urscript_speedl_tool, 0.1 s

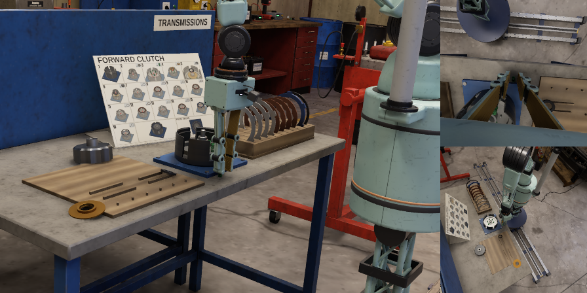R 50 502 1643, 0 100 0, -63 1 -77, 24. Camera 535, 2 27 96, 100 -8 0

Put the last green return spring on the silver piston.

speedl(in_tool([-0.001, 0.002, 0.004, 0.00, 0.00, 0.00]), a=5)
rq_move(221)
